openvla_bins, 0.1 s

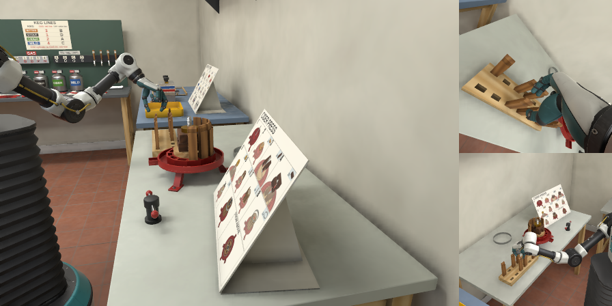R -329 -195 1451, 5 99 14, 98 -8 20, 39, tips 15 19 124, 24 74 125, 6 74 126, -10 40 66, -21 39 59. Base. Camera 454, 0 -94 -33

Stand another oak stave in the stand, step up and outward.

128 128 128 128 128 128 103 128 128 128 128 128 128 128 128 128 128 128 128 128 128 128 128 128 128
